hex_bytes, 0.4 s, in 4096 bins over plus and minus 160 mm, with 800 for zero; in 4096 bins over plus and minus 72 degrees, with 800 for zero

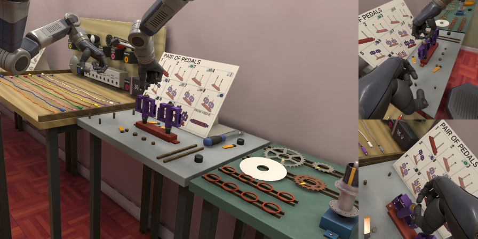R -102 239 1085, -2 100 5, 30 -4 95, 1, tips 17 34 107, 19 55 108, 6 45 63, -10 42 56, -22 42 51. L -318 211 1156, 2 88 -47, -100 0 -6, 14, tips 18 -27 106, 17 -67 108, 6 -44 74, -10 -40 66, -21 -39 60. Base. Camera 390, 3 30 95, 100 -9 0

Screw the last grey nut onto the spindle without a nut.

80480D85280C841803FF8800800800800800800800800800800800800800800800800800800800800800DB7800800800800800800800800800800800800800800800800800800
